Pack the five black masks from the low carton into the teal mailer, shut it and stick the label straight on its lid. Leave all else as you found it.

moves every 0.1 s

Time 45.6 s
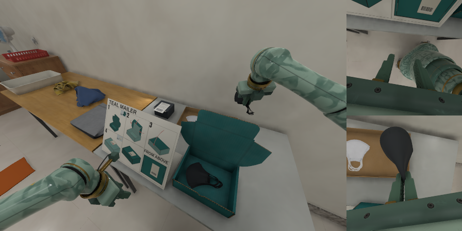C540 R583576359523591535597480488005e618549290 L454626286526595516580488441040e379582239 E488540

B481517434
B480518429
B479519425
B478520424
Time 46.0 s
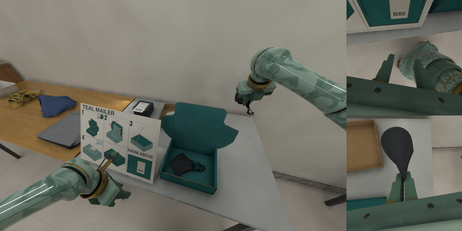C540 R583576359523591536597480488005e620549285 L454626286526595516580488441040e380582241 E488540

B478520425
B480518430
B482516437
B484514445
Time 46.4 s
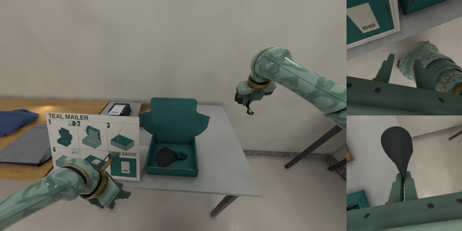C540 R583576359523591536597480488004e618549290 L454626286526595516580489441040e379582239 E488540

B487511456
B490509466
B494505480
B498502492
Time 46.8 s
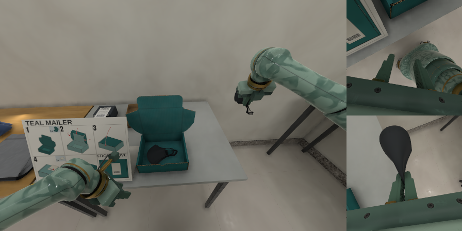C540 R583575359523591536597480488004e619549290 L454626286526595516580489441040e380582239 E488540

hold
hold
hold
hold
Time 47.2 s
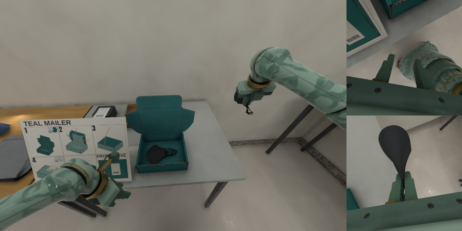C540 R583576359523591535597480488004e619549290 L454626286526595516580488441040e380582239 E488540

hold
R498500498500499500500
R490503489498494499500
R480508479495487499500
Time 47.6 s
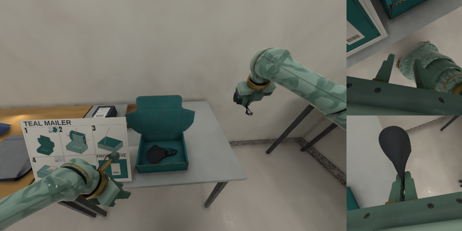C540 R581576357522591536597479492004e619549290 L454626286526595516580488441040e379582239 E488540

R468513469492478499500
R458516463490472498500
R452518463489469498500
R450519466489468499500
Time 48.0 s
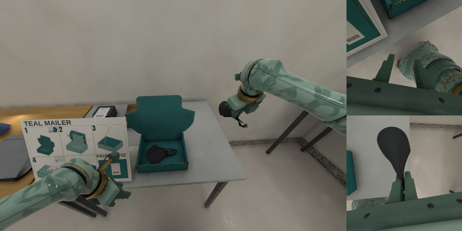C540 R565583343512595530592478532004e618551291 L454626286526595516580489441040e379582239 E488540

R448519471490467499500
R446520475491467500500e474519520
R444519480492467501500e467523522
R443519485492468501500e462525522
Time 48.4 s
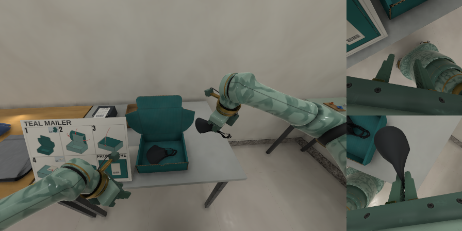C540 R544590333502598521570483570004e607558299 L454627286526595516580489441040e380582239 E488540

R442519490493469501500e457526521
R440519495494471502500e452527518
R440519500496473503500e449527513
R441518504497475503500e447527509
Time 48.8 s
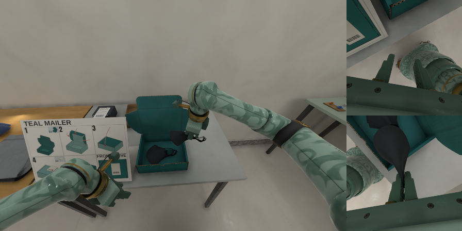C540 R519599329493599509531493595004e586569307 L454626286526595516580489441040e380582239 E488540

R444517508497478504500e446525505
R446516511497481504500e446521501
R456513510498486503500e454515497
R469509508500490502500
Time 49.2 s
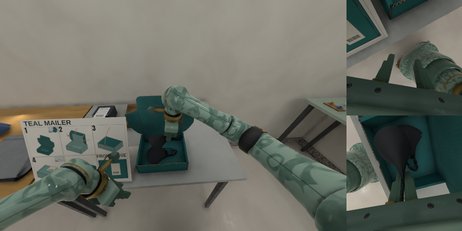C540 R493607333487599499498501600004e564578308 L454626286526595516580489441040e380582239 E488540

R484505504
R495501502501499501500
hold
R501500500500500500500
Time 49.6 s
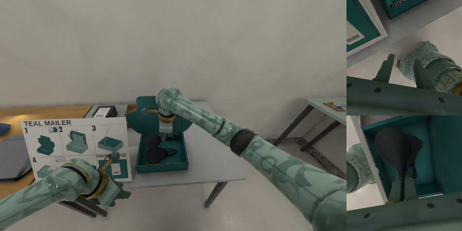C540 R489609334485599499493500600004e559579308 L454627286526595516580488441040e380582239 E488540

R501501500
R500509502
R500518504
R500528505
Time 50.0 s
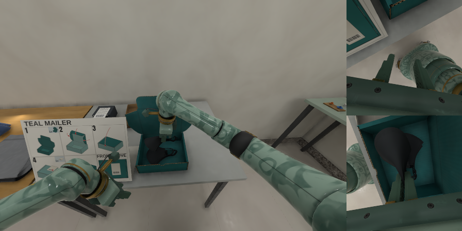C540 R489613335486599499493500600004e558582306 L454627286526595516580488441040e380582239 E488540

R501534505
R500535503e496522485
R500533501e496520486
R500534500e498517487
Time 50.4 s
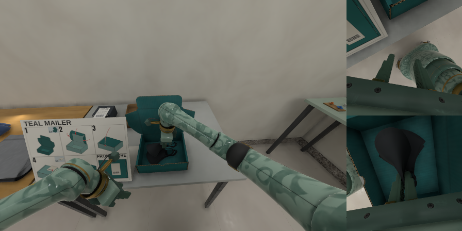C540 R489628337486599499493500600004e557590300 L454627286526595516580488441040e380582239 E488540

R500533500e498515488
R500526500
R500519500
R501511499
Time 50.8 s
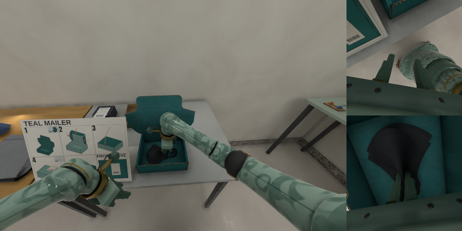C540 R489640337486599499493500600004e556595296 L454626286526595516580489441040e380582239 E488540

hold
hold
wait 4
R501500499
hold
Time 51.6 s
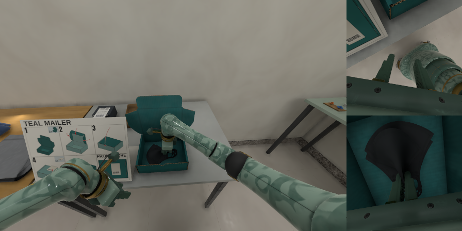C540 R489640336485599499494500600004e556595296 L454626286526595516580488441040e380582239 E488540

hold
hold
R500500500500500500540 L499486506501503500500
R500499500500500500540 L498471515501506501500
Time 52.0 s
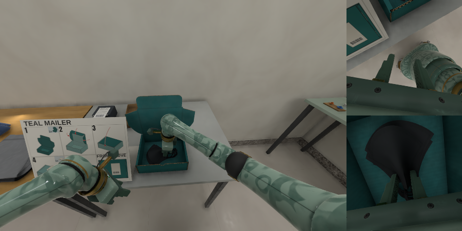C540 R489641336485599499494500600040e556595296 L454622288526595516578489438040e379581240 E488540

R500499500500500500535 L497458524502508501500
R500497500 L496449530502510501500
R500488499 L496445534503512502500
R500477499 L496446536503512502500
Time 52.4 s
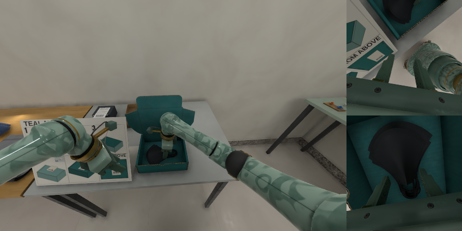C540 R489638336485599499493500600060e556595297 L452603300526595516569493428040e380569252 E488540

R501465500 L495448539502512502500
R501457500501500501500 L494450542502512502500e515472531
R505459501506502504500 L494454543502511502500e519476530
R513466503511504508500 L494457544502511502500
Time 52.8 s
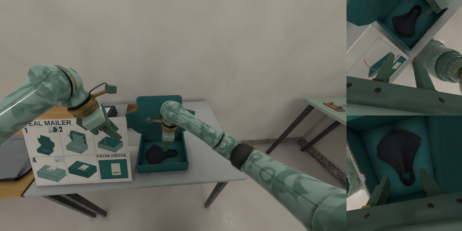C540 R490622337483598504495495600060e560589301 L449582318527595513555496417040e386557266 E488540

R531479505514504514500 L494460548502513503500
R549490506515503517500e562525466 L494465551502514504500
R558495507512501517500e564522459 L494477553502516504500
R559494509509500516500e561511459 L493491554502518504500
